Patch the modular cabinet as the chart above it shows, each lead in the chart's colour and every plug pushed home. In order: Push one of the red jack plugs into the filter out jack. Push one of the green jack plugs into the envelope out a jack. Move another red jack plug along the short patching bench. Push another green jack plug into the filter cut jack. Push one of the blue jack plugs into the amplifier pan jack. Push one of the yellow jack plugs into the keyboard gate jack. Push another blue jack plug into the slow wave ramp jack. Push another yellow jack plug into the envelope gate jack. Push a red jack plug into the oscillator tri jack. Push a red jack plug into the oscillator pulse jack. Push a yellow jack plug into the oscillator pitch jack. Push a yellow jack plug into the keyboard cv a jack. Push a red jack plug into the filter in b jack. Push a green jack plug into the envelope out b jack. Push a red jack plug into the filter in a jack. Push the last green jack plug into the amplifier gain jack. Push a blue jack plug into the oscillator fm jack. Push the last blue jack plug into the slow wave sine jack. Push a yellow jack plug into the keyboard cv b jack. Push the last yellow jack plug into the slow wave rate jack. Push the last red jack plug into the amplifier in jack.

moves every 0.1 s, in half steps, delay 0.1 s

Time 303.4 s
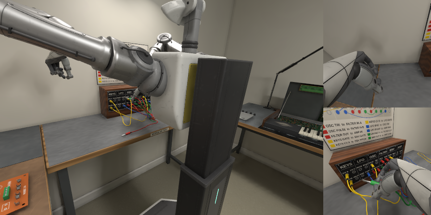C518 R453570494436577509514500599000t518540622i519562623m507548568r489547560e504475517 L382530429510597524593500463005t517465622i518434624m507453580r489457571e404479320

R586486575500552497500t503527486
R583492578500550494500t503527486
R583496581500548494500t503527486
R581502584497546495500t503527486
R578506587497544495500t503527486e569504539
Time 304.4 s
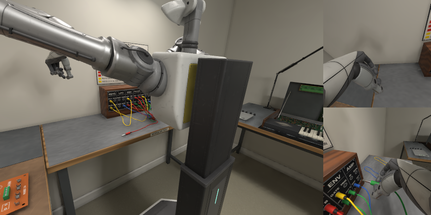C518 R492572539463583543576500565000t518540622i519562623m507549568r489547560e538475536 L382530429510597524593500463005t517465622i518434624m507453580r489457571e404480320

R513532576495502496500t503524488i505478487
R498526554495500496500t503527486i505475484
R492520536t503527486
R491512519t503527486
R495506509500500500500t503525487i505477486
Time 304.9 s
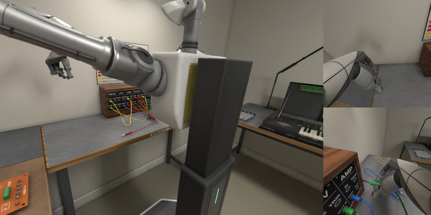C518 R494580555466585540577500564000t518540622i520562623m507549568r489547560e547480540 L382530429510597524593500463005t517465622i518434624m507453580r489457571e404480320

Rt502520491i503482490m500501499r500500499
Rt501514494i502487494m500501498
Rt501512495i502489495m500500499
Rt501512495
Rt501513495m500499501
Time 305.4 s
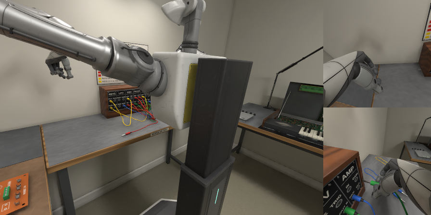C518 R493580556466585540577500564000t518539622i519563624m507549566r489547559e547481540 L382530429510597524593500463005t517465622i518434624m507453580r489457571e404480320

Rt501513495m500500501
R503500500t501513495r500500501
Rt501513495
Rt501513495
Rt501513495
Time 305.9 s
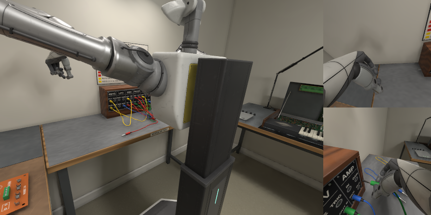C518 R493581556466585540577500564000t518539622i519563624m507549567r489547560e546481540 L382530429510597524593500463005t517465622i518434624m507453580r489457571e404480320

Rt501513495
Rt501513495
Rt501513495
Rt501513494
Rt501513494
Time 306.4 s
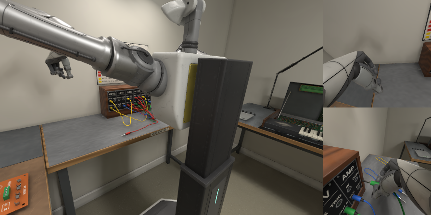C518 R493581556466585540577500564000t518539622i519563624m507549567r489547560e546481540 L382530429510597524593500463005t517465622i518434624m507453580r489457571e404480320

Rt501513495
Rt501513495
Rt501513495
R502498501t501513495
R493500508498504499500t501513495
R487500512495508496500t501513495e477504496
R484500512497508497500t501513495
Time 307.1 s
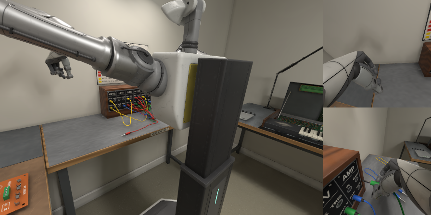C518 R492581556467586540577500564000t518540622i519563624m507549567r489547560e546481540 L382530429510597524593500463005t517465622i518434624m507453580r489457571e404480320

R488498511498504499500t501513495
R494498510t501514494i502487494
R496498510t501513495i502488495
R496498507t501513495
R498500506t501513495i502488494
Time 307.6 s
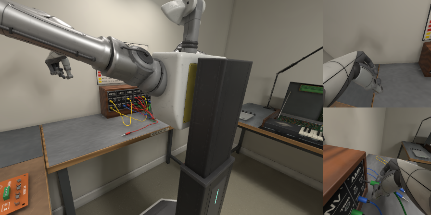C518 R489581559470587540580500561000t518540622i519563624m507549567r489547560e543481540 L382530429510597524593500463005t517465622i518434624m507453580r489457571e404480320

Rt501513495
Rt501513495
R503498500t501513495
Rt501513495
R502498501t501513495
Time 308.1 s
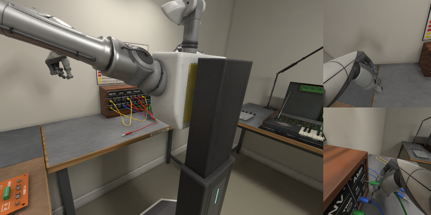C518 R488581560470587539579500561000t518540622i519563624m507549567r489547560e543482540 L382530429510597524593500463005t517465622i518434624m507453580r489457571e404480320

R498498506t501513495
R494500510t501513495
R492500512t501513495
R494500510t501513495
R495498509t501514494i502487493
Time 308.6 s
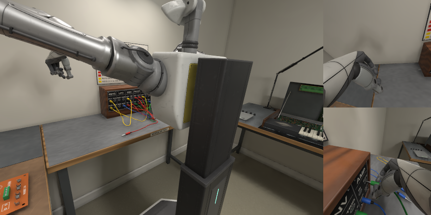C518 R487581562470587539579500561000t518540622i519563624m507549567r489547560e542482540 L382530429510597524593500463005t517465622i518434624m507453580r489457571e404480320

R496498507t501517492i503484491
R498500506t502520491i504482490
R498500506t502522490i504479488
R499500507t503525488i505477486
R498498509t503527486i505475484
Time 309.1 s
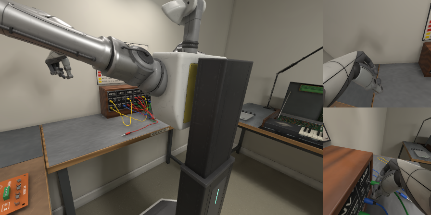C518 R486581563470587539579500561000t518540622i519562623m507549567r489547560e542482540 L382530429510597524593500463005t517465622i518434624m507453580r489457571e404480320

Rt503527486i505475484
R495500509t503527486
R494500510t503527486
R494498513t503527486
R492498515t503527486i505476485
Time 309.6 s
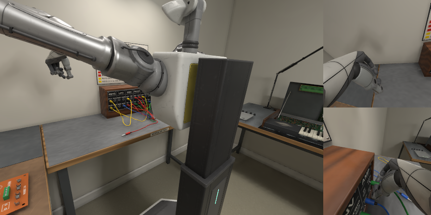C518 R485581564470587539579500561000t518540622i519562623m507549567r489547560e541483540 L382530429509597524593500463005t517465622i518434624m507453580r489457571e404479320

R490498515t503528486
R490498515t503528486
R488498516t503527486
Rt503527487i505475484
Rt503527487
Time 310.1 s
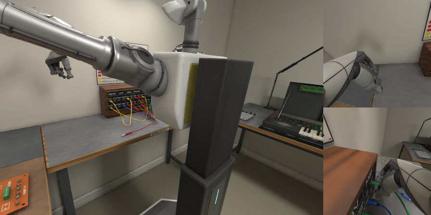C518 R484581566470587539579500561000t518539622i519562623m507549567r489547560e541483540 L382530429509597524593500463005t517465622i518434624m507453580r489457571e404479320

Rt503527487
Rt503527487
R494500510t502520492i504482490
R500498506t501506498i501494498
R504498501500500500500t500499500i501500500
R506498500i500501500
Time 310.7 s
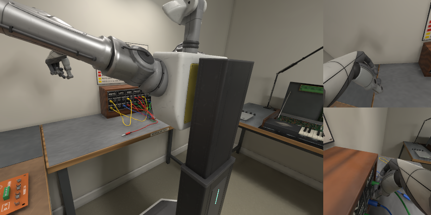C518 R484581566470587539579500561000t518539622i519561623m507549567r489547560e541483540 L382530429509597524593500463005t517465622i518434624m507453580r489457571e404479320

R507496498t500499500i500501500
R507488495t500499500i500501500
R512478489i500501500
R523466477i500502500m500500501
R535454464t500499500i499502500m500499506r500498505
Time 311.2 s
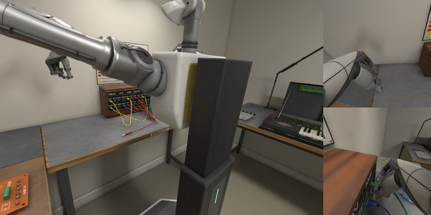C518 R484579565470587539579500561003t517537622i519563623m507549567r489547560e542481540 L382530429510597524593500463005t517465622i518434624m507453580r489457571e404480320

R547438453r500499505
R556426445m500500506r500499506e547444486
R564416439m500501504r500499506e555438479
R568414440498504499500m500501504
R565422450498520499500m500500502r500498504
